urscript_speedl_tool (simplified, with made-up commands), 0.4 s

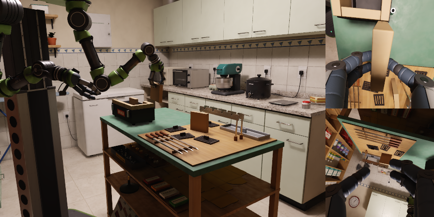R -299 151 1086, 75 60 28, -56 34 76, 34, tips 0 -26 146, 12 25 147, -12 25 147. L -42 176 1604, -5 100 1, 85 3 53, 19, tips 0 18 144, 12 -18 146, -12 -18 146. Base. Camera 440, 0 20 98, 100 2 0

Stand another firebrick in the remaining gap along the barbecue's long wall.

right: speedl(in_tool([0.000, 0.000, 0.000, 0.00, 0.00, 0.00]), a=5)
right: rq_move(187)
right: set_thumb([0.000, 0.000, 0.000])
right: set_index([0.000, 0.000, 0.000])
right: set_middle([0.000, 0.000, 0.000])
left: speedl(in_tool([0.000, 0.000, 0.000, 0.00, 0.00, 0.00]), a=5)
left: rq_move(247)
left: set_thumb([0.000, 0.000, 0.000])
left: set_index([0.000, 0.000, 0.000])
left: set_middle([0.000, 0.000, 0.000])
set_base([-0.252, 0.149, -0.008])
